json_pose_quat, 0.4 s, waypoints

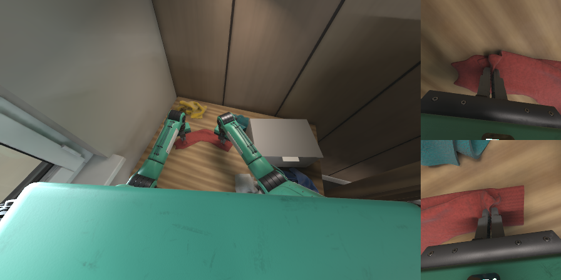R 595 -53 822, 0 -1 -100, -48 -88 1, 4. L 603 204 824, 1 0 -100, 43 -90 1, 4. Base. Head 3 58. Camera 125 4 1591, 53 3 -85, 5 -100 0
{"right": {"position": [0.595, -0.053, 0.822], "rotation": [0.005, 0.969, -0.248, 0.001], "gripper": 0.004}, "left": {"position": [0.603, 0.204, 0.824], "rotation": [0.003, 0.976, 0.219, 0.003], "gripper": 0.004}, "base": [0.000, 0.000, 0.000], "head": [0.052, 1.012]}

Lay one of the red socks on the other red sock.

{"right": {"position": [0.591, -0.052, 0.818], "gripper": 0.005}, "left": {"position": [0.596, 0.202, 0.819], "gripper": 0.005}, "head": [0.050, 1.012]}
